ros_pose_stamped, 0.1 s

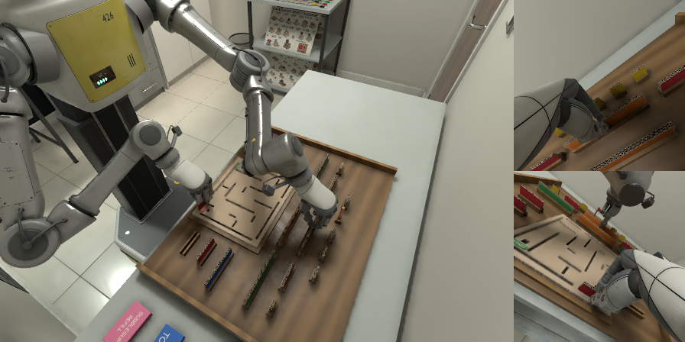R 482 -116 53, 5 0 -100, 100 0 5, 0, tips 17 42 135, 17 62 135, 7 49 68, -11 46 60. L 792 -37 47, 0 0 -100, -100 0 0, 0, tips 17 -42 134, 18 -59 135, 7 -49 68, -11 -47 60. Base. Camera 865 -427 698, -35 55 -76, 86 50 -3
right_pose: {position: {x: 0.4819, y: -0.1160, z: 0.0527}, orientation: {x: 0.706, y: 0.708, z: 0.016, w: 0.017}}
right_gripper: {position: 0.0000}
right_thumb: {thumb_x: 0.0170, thumb_y: 0.0415, thumb_z: 0.1347}
right_index: {index_x: 0.0175, index_y: 0.0618, index_z: 0.1352}
right_middle: {middle_x: 0.0070, middle_y: 0.0485, middle_z: 0.0678}
right_ring: {ring_x: -0.0112, ring_y: 0.0463, ring_z: 0.0604}
left_pose: {position: {x: 0.7917, y: -0.0369, z: 0.0473}, orientation: {x: 0.707, y: -0.707, z: -0.001, w: 0.000}}
left_gripper: {position: 0.0000}
left_thumb: {thumb_x: 0.0172, thumb_y: -0.0423, thumb_z: 0.1337}
left_index: {index_x: 0.0178, index_y: -0.0590, index_z: 0.1351}
left_middle: {middle_x: 0.0068, middle_y: -0.0487, middle_z: 0.0684}
left_ring: {ring_x: -0.0111, ring_y: -0.0468, ring_z: 0.0605}
base: {forward: 0.0000, left: 0.0000, turn_left: 0.000}

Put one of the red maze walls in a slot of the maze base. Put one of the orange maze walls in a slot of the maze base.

right_pose: {position: {x: 0.4820, y: -0.1160, z: 0.0526}, orientation: {x: 0.706, y: 0.708, z: 0.016, w: 0.017}}
right_gripper: {position: 0.0004}
right_thumb: {thumb_x: 0.0170, thumb_y: 0.0385, thumb_z: 0.1347}
right_index: {index_x: 0.0175, index_y: 0.0648, index_z: 0.1352}
right_middle: {middle_x: 0.0070, middle_y: 0.0485, middle_z: 0.0676}
right_ring: {ring_x: -0.0111, ring_y: 0.0458, ring_z: 0.0604}
left_pose: {position: {x: 0.7918, y: -0.0369, z: 0.0474}, orientation: {x: 0.707, y: -0.707, z: 0.000, w: 0.000}}
left_thumb: {thumb_x: 0.0182, thumb_y: -0.0534, thumb_z: 0.1298}
left_index: {index_x: 0.0198, index_y: -0.0488, index_z: 0.1316}
left_middle: {middle_x: 0.0068, middle_y: -0.0487, middle_z: 0.0682}
left_ring: {ring_x: -0.0111, ring_y: -0.0469, ring_z: 0.0605}
base: {forward: -0.0001, left: 0.0002, turn_left: 0.000}
